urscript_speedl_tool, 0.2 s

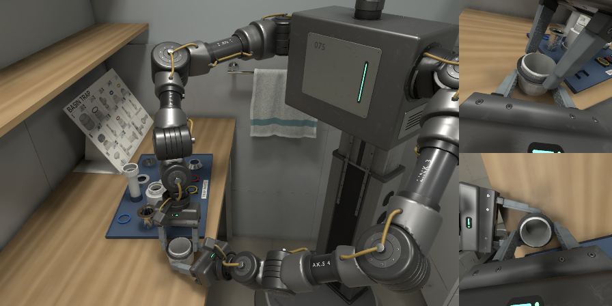R -143 673 600, -2 98 -20, -100 0 8, 72. L -132 708 594, -81 32 49, 51 0 86, 65. Base. Camera 729, -1 54 84, 100 2 0

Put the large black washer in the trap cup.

speedl(in_tool([-0.002, 0.000, 0.008, 0.00, 0.00, 0.00]), a=5) # right
rq_move(99) # right
speedl(in_tool([0.000, 0.000, 0.000, 0.00, 0.00, 0.00]), a=5) # left
rq_move(128) # left
set_base([0.000, 0.000, 0.00])
